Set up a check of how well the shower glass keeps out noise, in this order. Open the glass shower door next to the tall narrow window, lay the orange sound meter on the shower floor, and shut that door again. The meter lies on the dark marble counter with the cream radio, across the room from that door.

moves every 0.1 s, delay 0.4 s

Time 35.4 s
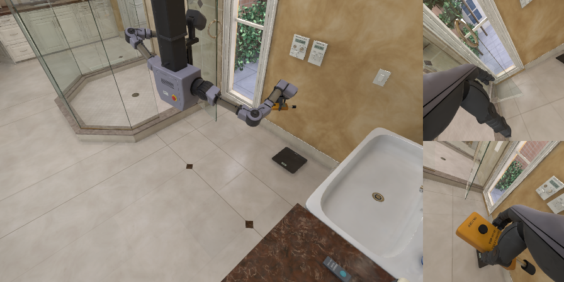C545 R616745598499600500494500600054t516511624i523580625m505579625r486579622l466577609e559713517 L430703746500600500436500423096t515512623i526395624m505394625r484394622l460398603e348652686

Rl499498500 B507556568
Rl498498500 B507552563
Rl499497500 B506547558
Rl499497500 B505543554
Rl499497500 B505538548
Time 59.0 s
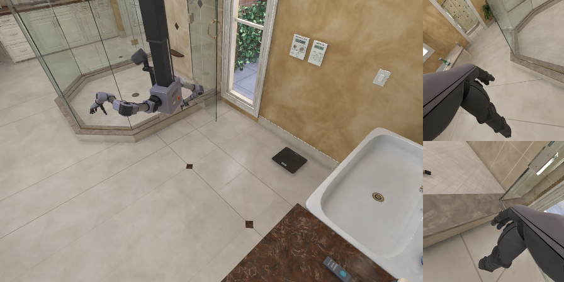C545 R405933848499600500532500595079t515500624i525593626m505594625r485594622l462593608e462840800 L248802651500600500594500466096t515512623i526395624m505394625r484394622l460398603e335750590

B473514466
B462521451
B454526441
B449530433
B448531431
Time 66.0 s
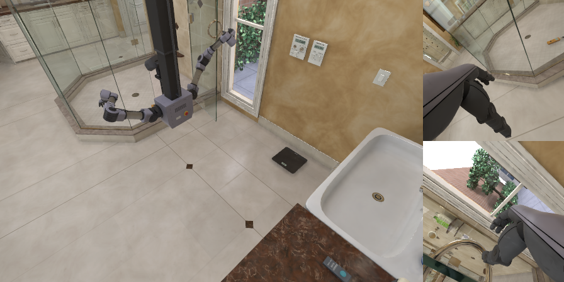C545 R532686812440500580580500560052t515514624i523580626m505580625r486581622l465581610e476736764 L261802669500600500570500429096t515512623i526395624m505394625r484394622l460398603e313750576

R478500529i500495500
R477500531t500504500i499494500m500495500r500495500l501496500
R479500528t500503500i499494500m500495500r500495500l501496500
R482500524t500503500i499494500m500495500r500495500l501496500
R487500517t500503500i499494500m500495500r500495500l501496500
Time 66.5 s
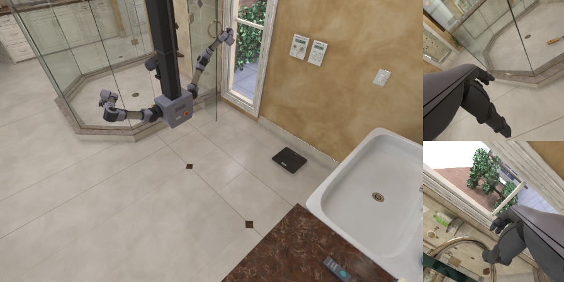C545 R528687817440500580580500560047t515516624i523577626m505578625r486579622l465579610e474739767 L262802669500600500570500429096t515512623i526395624m505394625r484394622l460398603e313750576

R490500513t500503500i499494500m500495500r500495500l501496500
R494500507t500504500i499494500m500495500r500495500l501496500
Ri499494499m500495500r500495500l501495500
R500500500t500504500i499494499m500495500r500495500l501495500
Rt500504500i499494500m500495500r500495500l501495500
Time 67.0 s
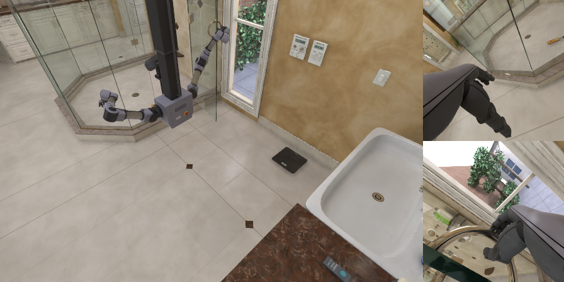C545 R518687831440500580580500560032t515521624i522568626m505570625r487570622l467573610e470745774 L261802669500600500570500429096t515512623i526395624m505394625r484394622l460398603e313750576

Rt500504500m500495500r500495500l501494500
Rt500504500i500496500m500495500r500495500l501494500
Rt500504500i499494500m500495500r500495500l501494500
Rt500504500m500495500r500495500l501494500
Rt500505500i500495500m500495500r500495500l501494500
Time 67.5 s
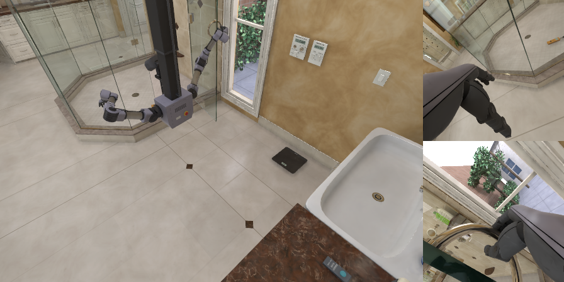C545 R517687832440500580580500560019t515526624i521559625m505562625r488563622l468566610e469746775 L261802669500600500570500429096t515512623i526395624m505394625r484394622l460398603e313750576

Rt499505500m500495500r500495500l501494500
Rt499505500i500498499m500495500r500495500l501495500
Rt500505500
R499500499t500505500
R496500496t500505500
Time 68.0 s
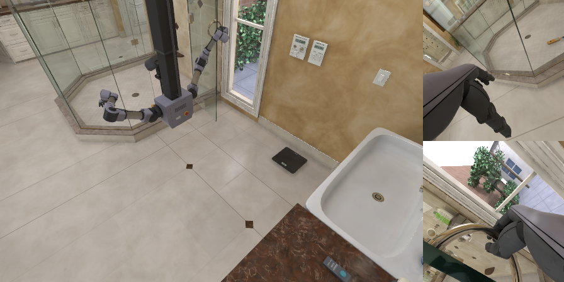C545 R517687832440500580580500560006t516532624i521553626m505555625r489555622l470556610e469746775 L261802669500600500570500429096t515512623i526395624m505394625r484394622l460398603e313750576

R492500493500501500500t501514495i499493497m500496498r500496500l501497500
R488500489500502500500t504527487i499483493m500492496l501496500
R482500486500503500500t506535479i498475488m500489494
R474500481500505500500t505530481i498475487
R467500476500506500500t504528483i498473486m500490494r500499500
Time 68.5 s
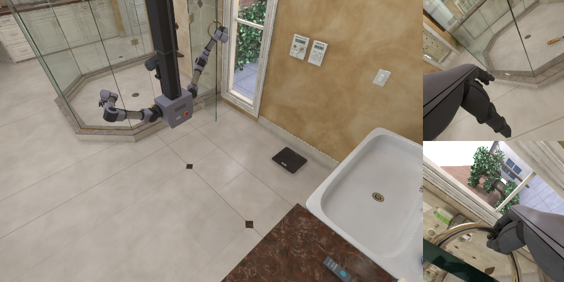C545 R516687832440500580580500560000t515539624i521553626m505550625r489551622l471552610e469747776 L261802669500600500570500429096t515512623i526395624m505394625r484394622l460398603e313750576

R456499471500507500500i498472486m500491495l500496498
R449499468500507500500t504526484i498473487
R442499468500507500500
R439500470500507499500
R439500473500506499500t504527484l500498499
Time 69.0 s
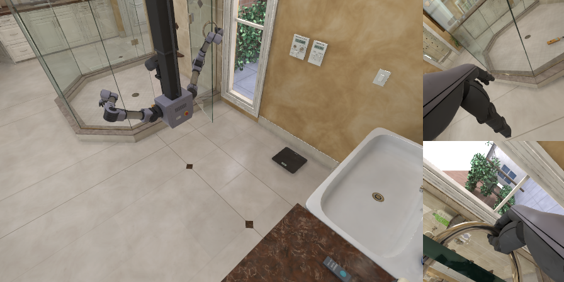C545 R506687824446500584584500554000t516547621i521554626m505547624r489547622l471549610e462752781 L262802669500600500570500429096t515512623i526395624m505394625r484394622l460398603e313750576

R440499477500504500500
R440500480500503500500
R439500483499502499500
R438500486
R437500488
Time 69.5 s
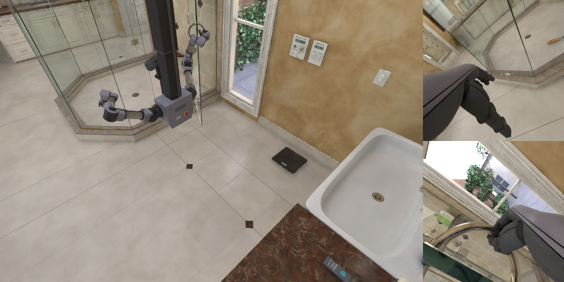C545 R473687809459500591591500541000t515546621i521553626m505546624r489547622l472548609e435753782 L261802669500600500570500429096t515512623i526395624m505394625r484394622l460398603e313750576

R437500491500499500500l500498499
R437499494500498500500t504527485l500498499
R437499497500497500500l500498499
R437500500500496500500
R436500503500495500500l500497499
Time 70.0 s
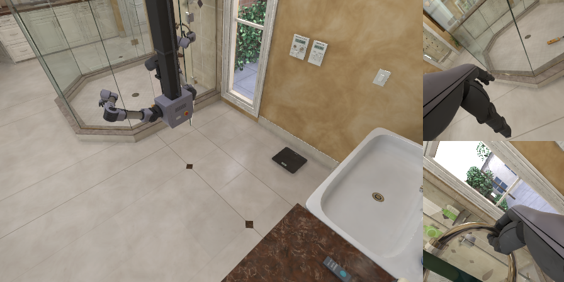C545 R440687803462500592592500538000t515546621i521553626m505546624r489547622l472549609e404756772 L261802670500600500570500429096t515512623i526395624m505394625r484394622l460398603e313750576

R436499506500494500500
R436499509500494500500
R437500511500494500500
R437500515500493500500l501494498
R438499518500492501500t504526486
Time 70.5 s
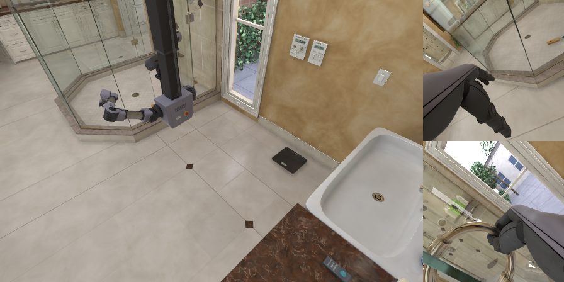C545 R407687805456500590590500544000t515546621i521552626m505546624r489547622l471551609e385764760 L262802670500600500570500429096t515512623i526395624m505394625r484394622l460398603e313750576

R439499521500492501500m500492495
R440500524500492501500
R442500526500491501500l502491497
R446500527500491501500i498475487
R453500525500492501500
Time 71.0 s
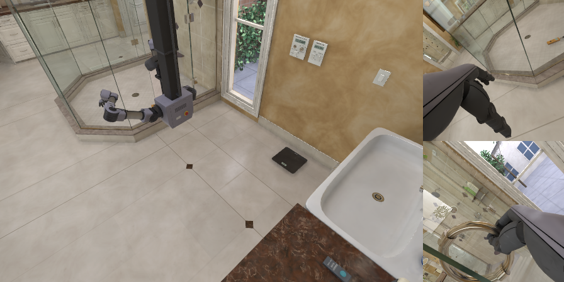C545 R375687814446500584584500554000t515546621i521552625m505546624r489547622l471554610e378768753 L262802669500600500570500429096t515512623i526395624m505394625r484394622l460398603e313750576

R462500522499493502500t504526486
R472500516499494502500m500492495r500494497l503487496
R480500511l504487496
R486500508499496503500i498476488l504486495
R488500506499496503500r500496498l504486495
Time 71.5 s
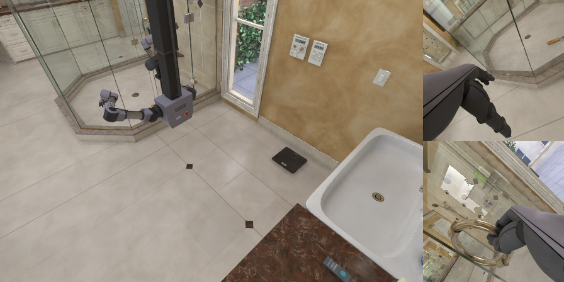C545 R347687828436501577577498564000t515546622i521551625m505546624r489547622l470557611e379763752 L261802670500600500570500429096t515512623i526395624m505394625r484394622l460398603e313750576

R488500506499497503500l505486495
R489500506499497503500l504487496
R492500503t503527485l505487496
Rl505487496
Rl505487496
